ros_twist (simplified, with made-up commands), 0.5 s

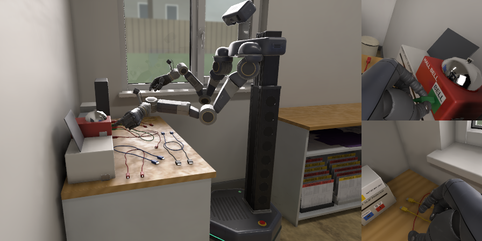R 528 -267 994, 56 47 -68, 64 -76 0, 19, tips 15 23 125, 15 71 125, 6 43 74, -10 40 66, -21 39 59. L 710 245 894, 87 25 -43, 21 -97 -15, 0, tips 15 -38 123, 16 -58 125, 7 -44 68, -10 -40 60, -21 -39 54. Base. Camera 561 1373 1175, -13 -96 -23, -99 13 0

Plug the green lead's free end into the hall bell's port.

right_twist: {linear: {x: -0.001, y: 0.000, z: 0.000}, angular: {x: 0.00, y: 0.00, z: 0.00}}
right_gripper: {position: 0.019}
right_thumb: {thumb_x: 0.000, thumb_y: 0.000, thumb_z: 0.000}
right_index: {index_x: 0.000, index_y: 0.000, index_z: 0.000}
right_middle: {middle_x: 0.000, middle_y: 0.000, middle_z: 0.000}
right_ring: {ring_x: 0.000, ring_y: 0.000, ring_z: 0.000}
right_little: {little_x: 0.000, little_y: 0.000, little_z: 0.000}
left_twist: {linear: {x: 0.016, y: -0.002, z: 0.004}, angular: {x: -0.19, y: -0.05, z: 0.09}}
left_gripper: {position: 0.000}
left_thumb: {thumb_x: 0.000, thumb_y: 0.000, thumb_z: 0.000}
left_index: {index_x: 0.000, index_y: 0.003, index_z: -0.001}
left_middle: {middle_x: 0.000, middle_y: -0.001, middle_z: -0.006}
left_ring: {ring_x: 0.000, ring_y: -0.001, ring_z: -0.006}
left_little: {little_x: -0.001, little_y: -0.003, little_z: -0.004}
cmd_vel: {linear: {x: -0.001, y: 0.000}, angular: {z: 0.001}}
